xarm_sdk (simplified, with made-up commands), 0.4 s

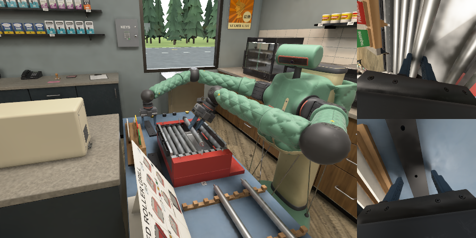R 891 -351 32, 0 1 -100, -100 -7 0, 70. L 717 57 171, 57 -3 -82, -82 4 -57, 24. Base. Camera 1038 898 613, -26 -88 -40, -96 28 0
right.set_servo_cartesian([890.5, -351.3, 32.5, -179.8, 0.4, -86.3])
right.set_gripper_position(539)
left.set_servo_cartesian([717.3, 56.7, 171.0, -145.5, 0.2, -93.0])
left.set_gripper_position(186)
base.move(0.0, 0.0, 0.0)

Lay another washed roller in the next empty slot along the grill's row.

right.set_servo_cartesian([890.5, -351.3, 32.6, -179.7, 0.5, -86.3])
left.set_servo_cartesian([717.1, 53.1, 152.2, -144.9, 0.3, -90.8])
left.set_gripper_position(1)
